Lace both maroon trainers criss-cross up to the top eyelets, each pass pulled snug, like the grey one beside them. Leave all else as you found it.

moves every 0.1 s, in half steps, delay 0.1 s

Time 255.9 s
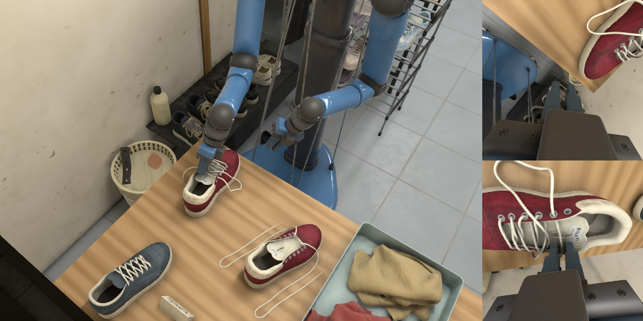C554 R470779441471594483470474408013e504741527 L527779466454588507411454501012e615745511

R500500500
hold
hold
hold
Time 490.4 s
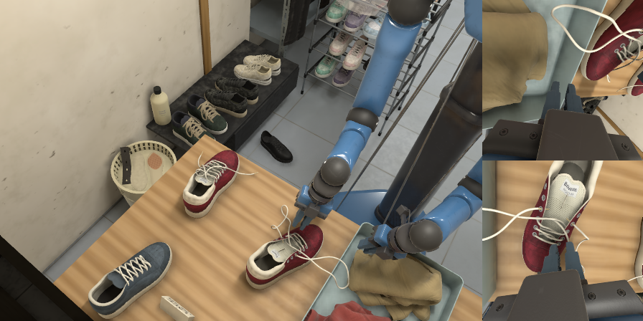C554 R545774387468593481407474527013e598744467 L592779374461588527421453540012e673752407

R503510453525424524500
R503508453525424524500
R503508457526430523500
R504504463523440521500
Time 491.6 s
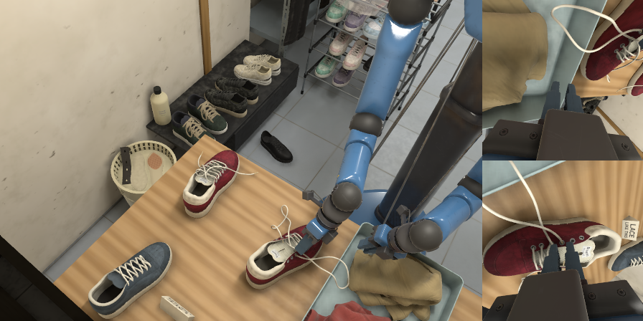C554 R545777371460589478436455437013e598740457 L592779374461588527421453540012e673752407

R468502506
R456504506502502504500 L500500500
R455506505502502504500
R468512502
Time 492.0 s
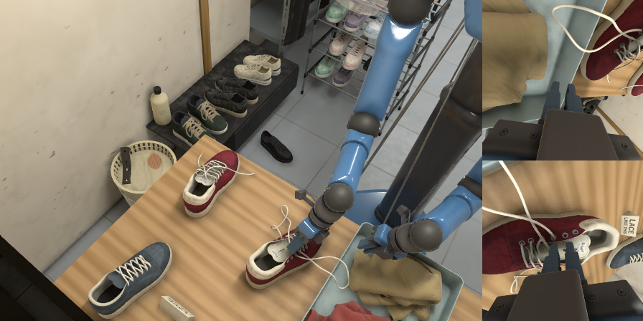C554 R538778372458588480436455437013e596739456 L592779374461588527421453540012e673752407

R488516497
R503516499
R512514507
R516510512
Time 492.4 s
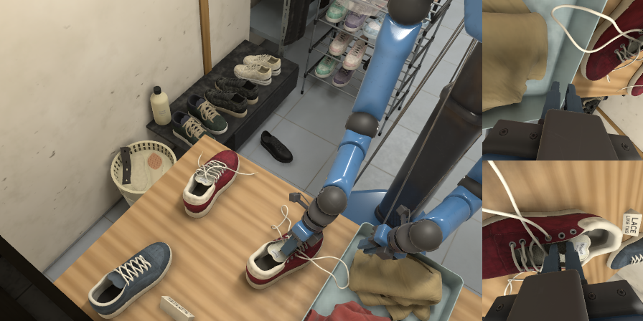C554 R536781372458588480436455437013e595738456 L592779374461588527421453540012e673752407

R514508511
R507510504
R501512498
R499510497
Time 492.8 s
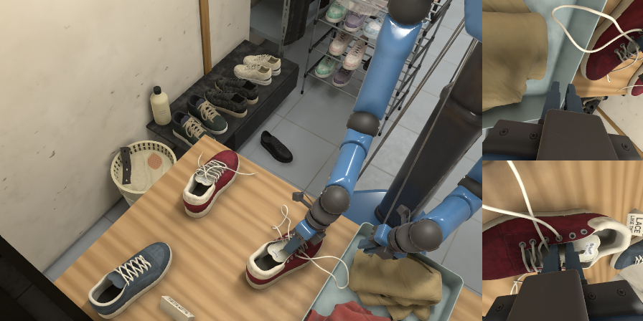C554 R538784374458588480436455437013e596740458 L592779374461588527421453540012e673752407

R501506498500500500487
R503502499
hold
hold
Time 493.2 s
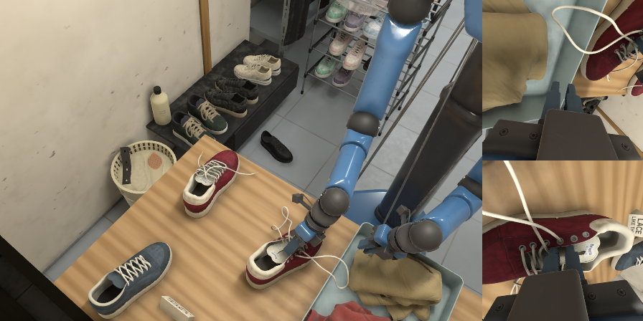C554 R538785374457588480436455438004e596740458 L592779374461588527421453540012e673752407

hold
hold
hold
R497500501
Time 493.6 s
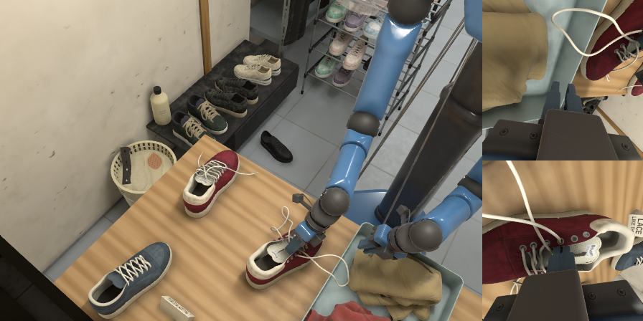C554 R538785374458588480436455437002e596740458 L592779374461588527421453540012e673752407

R493502503
R492502505
R494502506502500501500
R497498505509506508500
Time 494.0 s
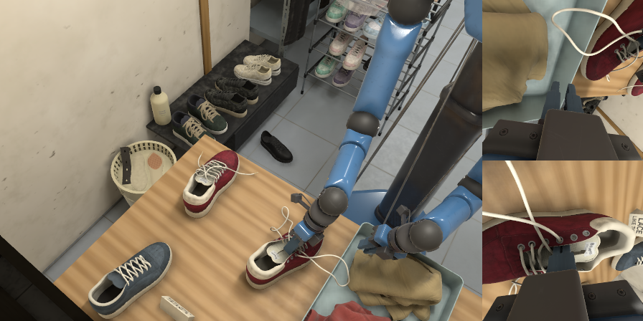C554 R537785374458588480436455437002e596740458 L592779374461588527421453540012e673752407

R497494505517510515500
R500492504517512518500
R499492506516514519500
R499492509519514519500
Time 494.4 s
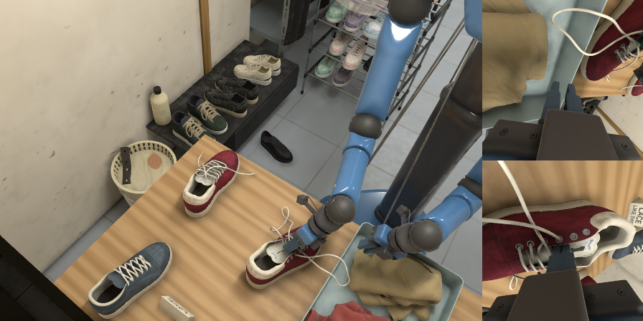C554 R537784375445584496436455437002e597737453 L592779374461588527421453540012e673752407

R498490508517510518500
R492486509512504512500
R488482512506498506500
R481478519502496501500
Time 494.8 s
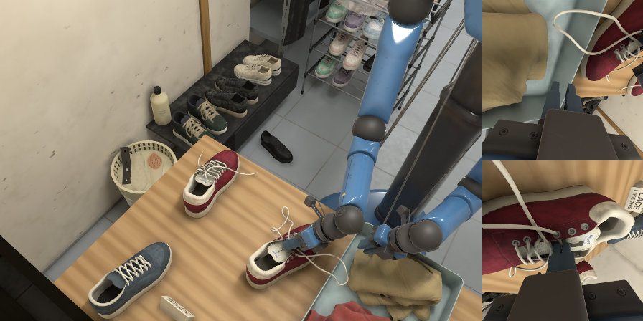C554 R535781377438578505438455435002e598736450 L592779374461588527421453540012e673752407

R477476526
R470482533
R467490536
R470500533
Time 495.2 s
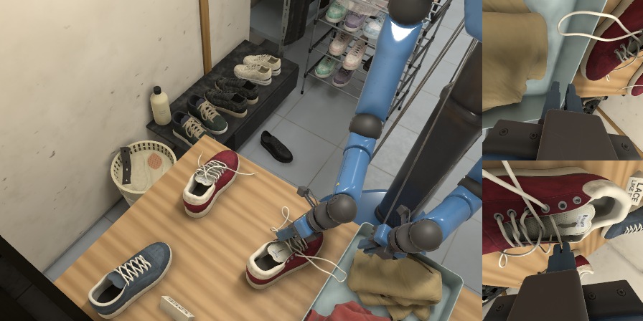C554 R530778383438579505439456435002e597738453 L592779374461588527421453540012e673752407

R477502523500500500511
R487502513
hold
hold
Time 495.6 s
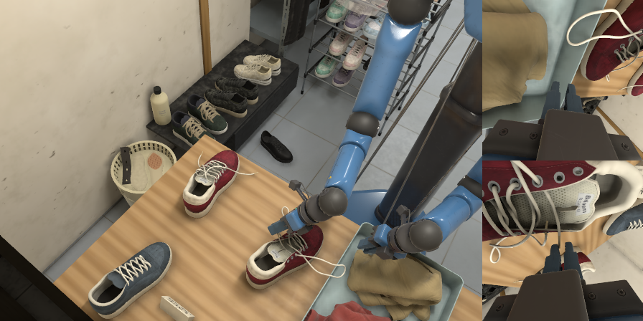C554 R526778388438579505438456435013e596739457 L592779374461588527421453540012e673752407

R504500498503502499500
R512500488512508484500
R522498478519512472500
R524502472510504476500
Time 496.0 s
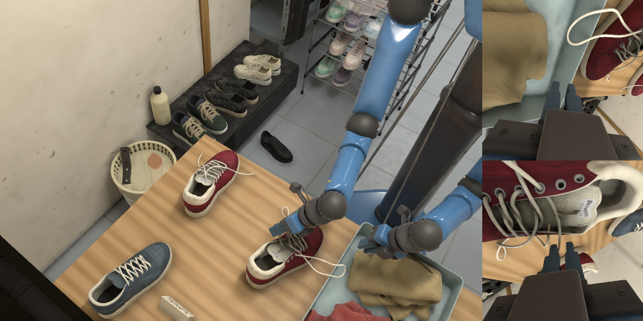C554 R528778385447584514431468435013e592734449 L592779375461588526421453540012e673752407

R521512473497492486500
R518514478485486491500
R517508484478484489500
R512504488476484490500
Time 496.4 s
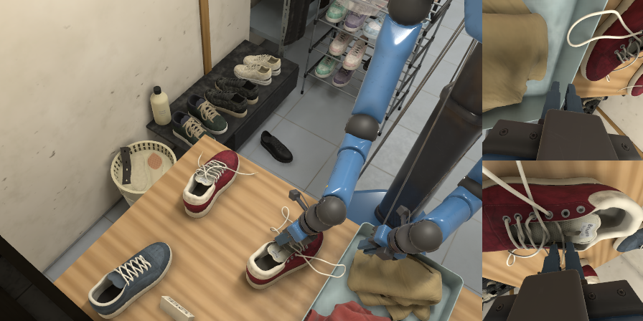C554 R532781380454589505433469432013e592733449 L592779374461588527421453540012e673752407

R508504491477486491500
R503502495487492494500
hold
hold
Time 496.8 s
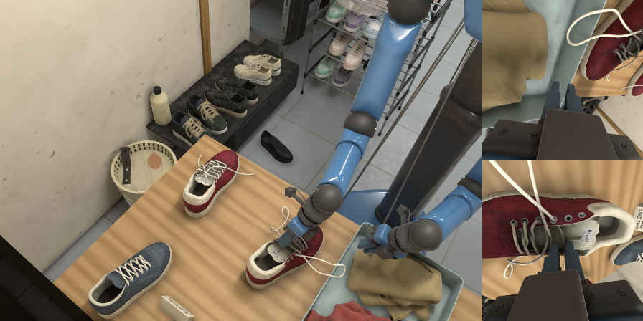C554 R533781379459591490437464431013e593738455 L592779374461588527421453540012e673752407

hold
hold
hold
hold
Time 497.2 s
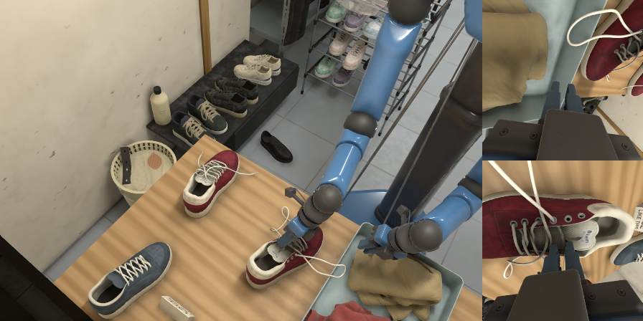C554 R533781379459591490437464431013e593738455 L592779374461588527421453540012e673752407

hold
hold
hold
hold
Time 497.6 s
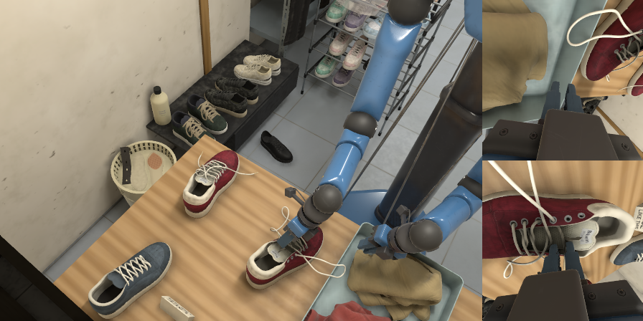C554 R533781379459591490437464431013e593738455 L592779374461588527421453540012e673752407

hold
hold
hold
hold
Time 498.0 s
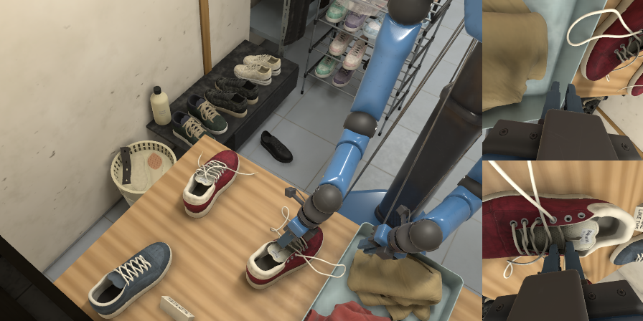C554 R533781379459591490437464431013e593738455 L592779374461588527421453540012e673752407

hold
hold
hold
R499498502502510501500
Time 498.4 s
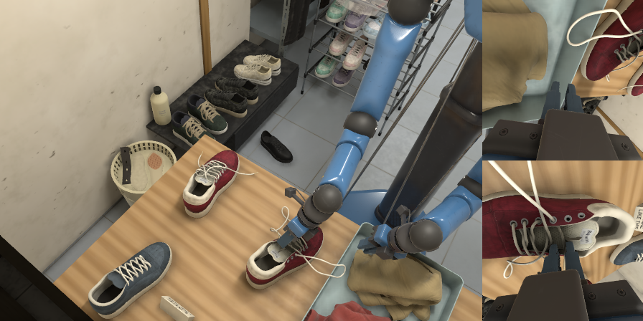C554 R533781379459591490437464431013e593738455 L592779374461588527421453540012e673752407

R496498502504522505500
R497500501506528506500
R497502498504526505500
R498502499502516504500
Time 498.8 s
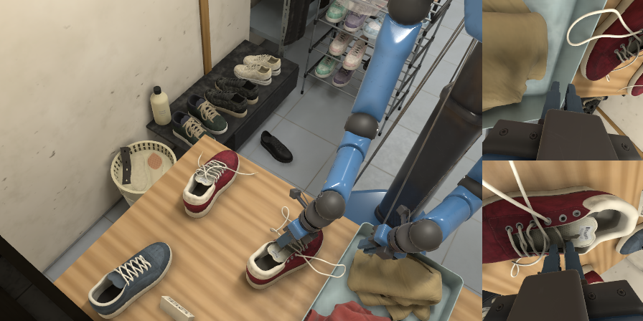C554 R533781379456590500428464441013e593736452 L592779374461588527421453540012e673752407

R499500502
hold
R500498500500500500487
R500500500
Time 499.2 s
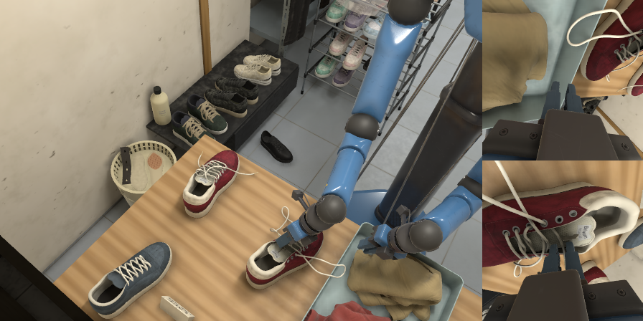C554 R532781379455589503426464444013e593734450 L592779374461588527421453540012e673752407

hold
hold
hold
hold
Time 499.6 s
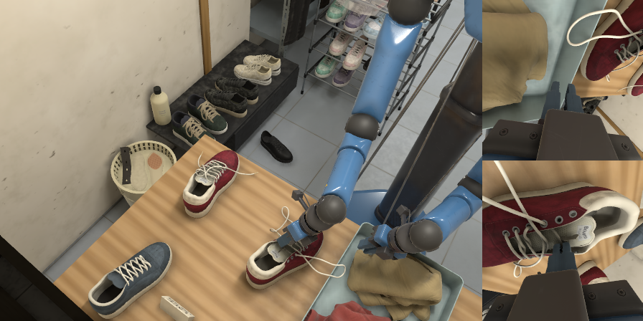C554 R532781379454589503426464444003e592734450 L592779374461588527421453540012e673752407

R502498501
R503494502
R503488507
R501482514
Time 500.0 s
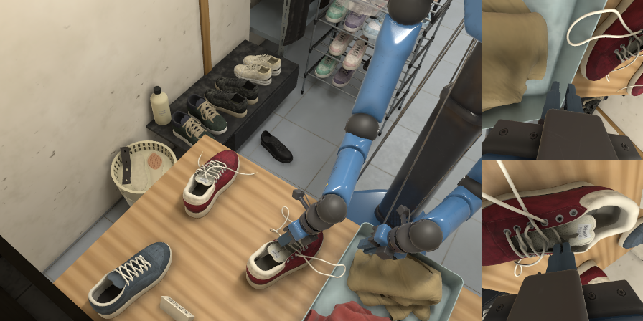C554 R533780379454589503426464444003e593735450 L592779374461588527421453540012e673752407

R496482521
R495488516
R499496506501500498500
hold
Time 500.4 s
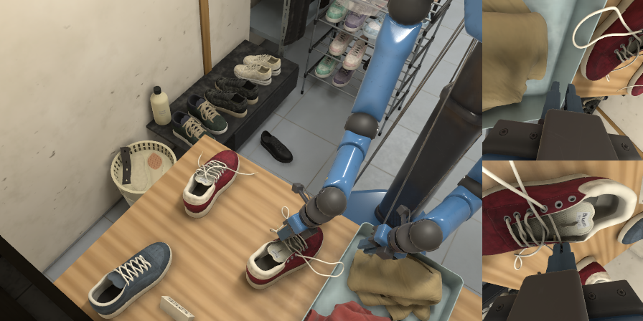C554 R532778382455589503425464444003e593736452 L592779374461588527421453540012e673752407

R500498500500500500500
hold
hold
R490482532506500509500
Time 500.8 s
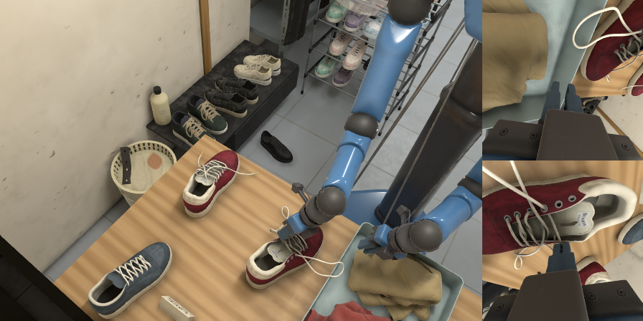C554 R532777382455589503425464444003e593736452 L592779374461588527421453540012e673752407

R482462564511502516500
R475454588512504519500
R468452602511506516500
R466454610508508507500
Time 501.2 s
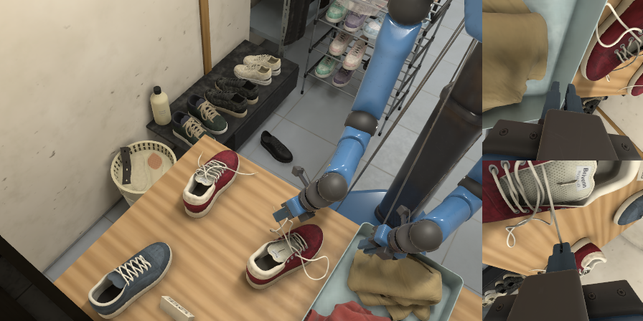C554 R527768400445583511429460442003e595742462 L592779374461588527421453540012e673752407

R464460614503510499500
R464466614499510497500
R462470613495508497500
R462470613495508497500
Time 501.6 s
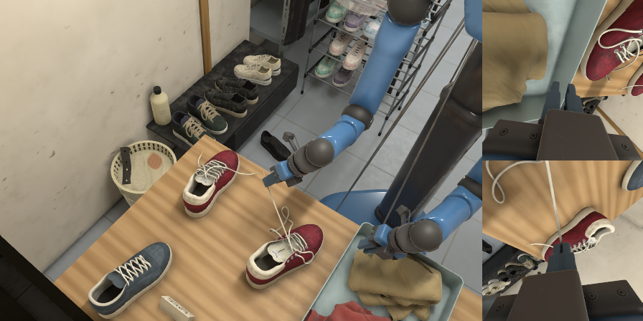C554 R520761422447583513425460447003e595745471 L592779374461588527421453540012e673752407

R465468612495508497500 L498498499499498497500
R465470608495506497500 L487488494495488490500
R468474600496504500500 L471478487488476481500
R473480579497504501500 L449466481477462477500
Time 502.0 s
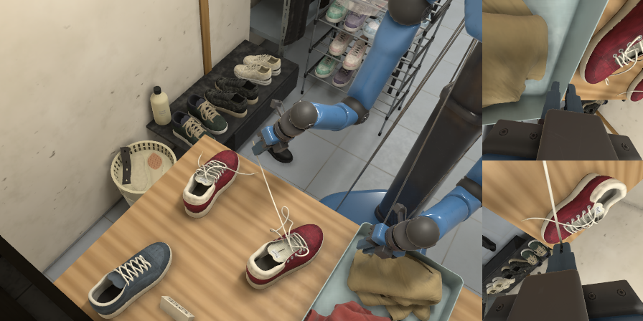C554 R512755446449585511422460452003e594748481 L590777373464591522416459536012e671751406

R478488559498502499500 L431458479465460477500
R482494545498502499500 L422466490457496486500
R485496536 L421484506456542492500
R493498519 L435498514460566492500
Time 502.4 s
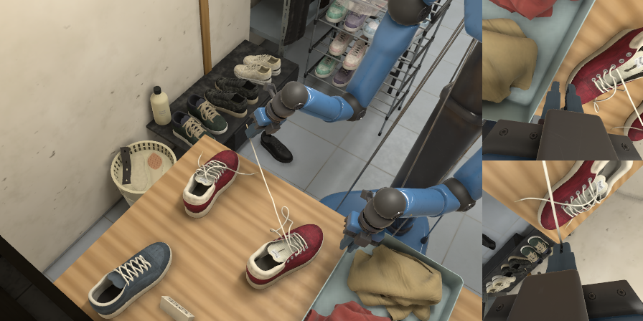C554 R508752459450586511421459455003e594748485 L574770371476597492408480534012e657749402

R503500507 L447504517467574492500
R520506505497506498500 L454506519471578490500
R540516510493512496500 L455508517471578490500
R564528518491520495500 L456510518472578488500
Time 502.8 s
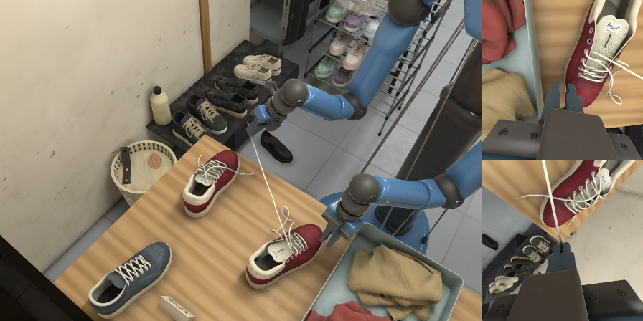C554 R510753461451586511419459458003e595749487 L562771374475595482442500581012e649747403

R584536523490526494500 L455508520472578488500
R589540526490528494500 L455506520471576487500
R583536525491526495500 L457508521471576487500
R562526517493520496500 L455508520470576484500
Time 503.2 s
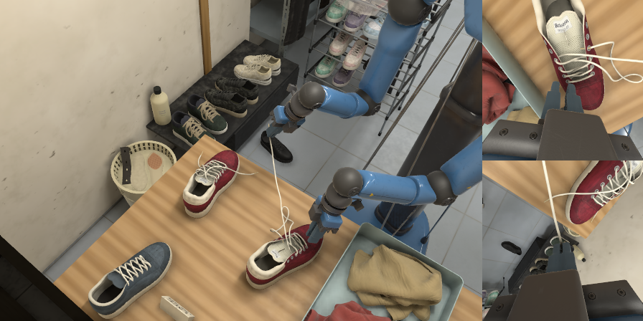C554 R530762467457589513411460479003e612752497 L551774379471593476505526596012e642745405

R539518509496512495500 L456510518470576484500
R517510503499506497500 L455508517470576484500
L456510518468574483500
L460506516472566485500
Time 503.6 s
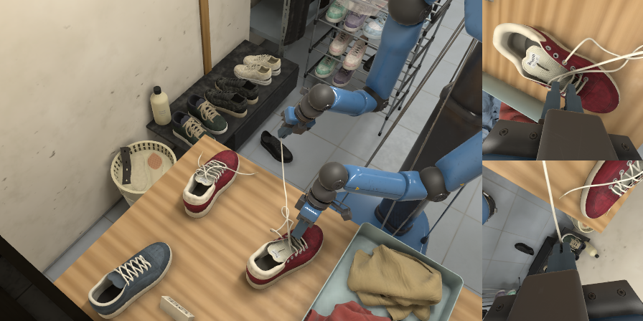C554 R535765468459590515409461485003e616752499 L541776383468590471559542569012e637742407

L468506514477554488500
L479502511482538491500
L489502507490524494500
L495500501495512497500
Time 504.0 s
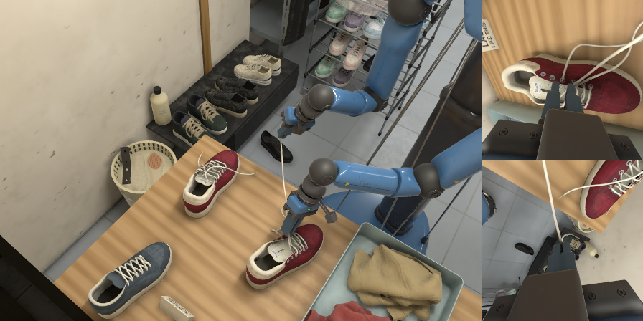C554 R535765468459590515409461485003e616752499 L536777385466589469579545543012e634741408

hold
hold
hold
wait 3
L496502484500498500500
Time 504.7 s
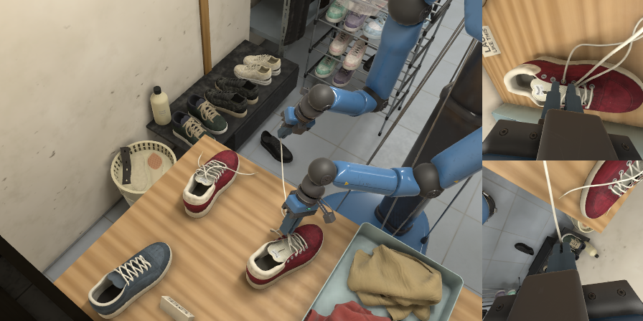C554 R535764468459590514409461485003e616752499 L536777385466589469580545540012e634741408

L492504467498498499500
L488502455497498498500
L487504452497496498500
L489510468
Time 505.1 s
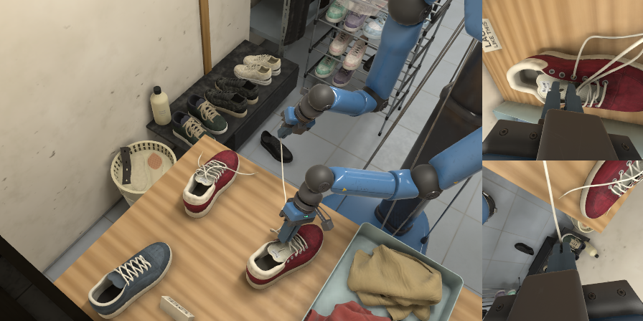C554 R535764468459590514409461485003e616752499 L533778376468589467580544541012e630739405

L493516489
L504518505
L515516514
L521514515
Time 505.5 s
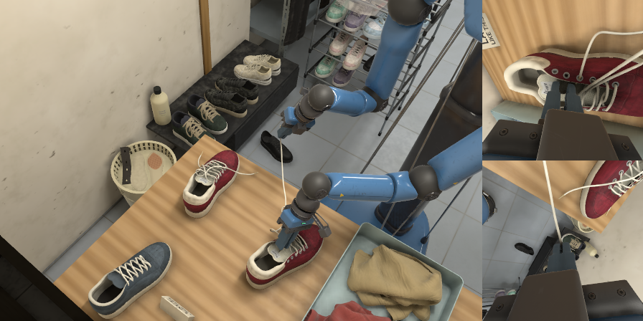C554 R535765468459590515409461485003e616752499 L533781376468589467580544541012e630739405

L518512513
L510512506
L500512500
L497508501
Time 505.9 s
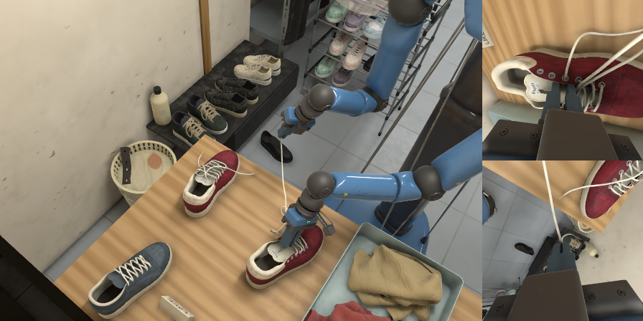C554 R535764468459590514409461485003e616752499 L536784378468588466580545541012e634741406

L498506503500500500488
hold
hold
hold
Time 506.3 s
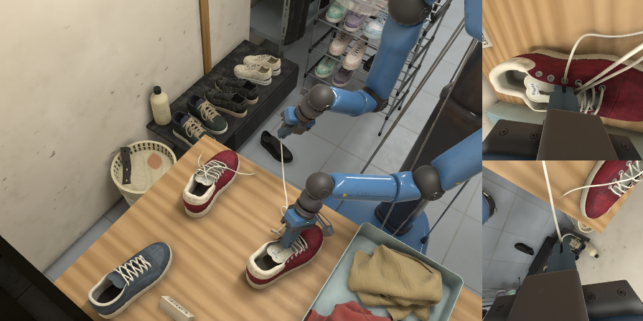C554 R535764468459590515409461485003e616752499 L536785378468588466580545541002e634741406

L500500500
L499500497
L501500494
L502502492
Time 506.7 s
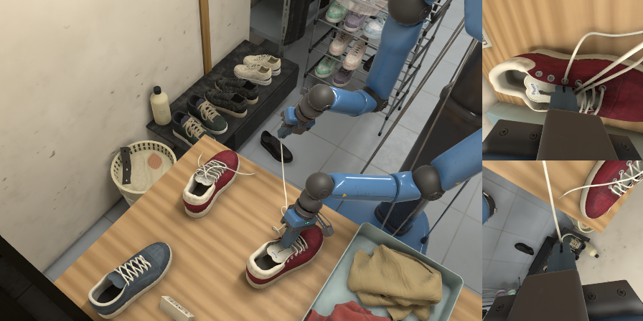C554 R535765468459590514409461485003e616752499 L536785378468589467580545541002e634741406

L502502492498500499500
L503498495489496495500
L504494498480490490500
L504494498477486488500
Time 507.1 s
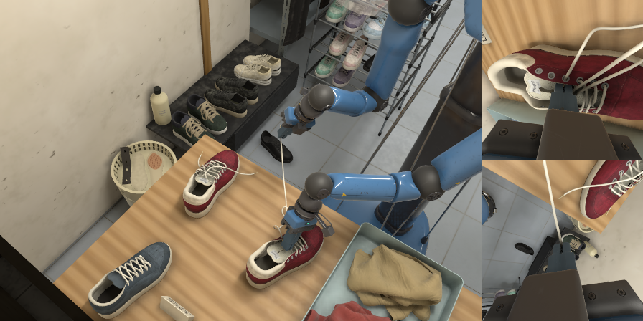C554 R535764468459590515409461485003e616752499 L536785376471587461580545540002e633741406

L505494499477486488500
L507492497477488488500
L508492495478488489500
L506488490485496493500
